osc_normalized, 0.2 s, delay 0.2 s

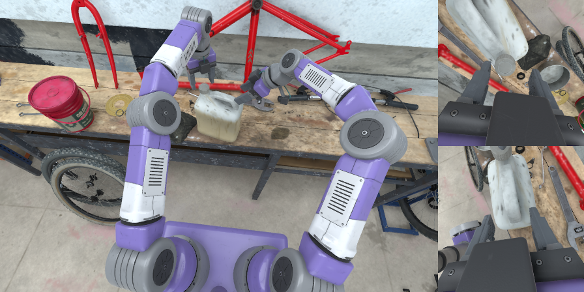R 593 -14 284, 15 62 -77, 97 -26 -1, 58. L 617 133 304, 1 0 -100, -53 85 0, 62. Camera 35 7 890, 48 5 -87, 11 -99 0

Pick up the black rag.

[-0.122, -0.211, 0.064, -0.064, 0.135, -0.165, -0.46, -0.026, 0.141, -0.016, -0.015, -0.100, 0.523, -0.51]
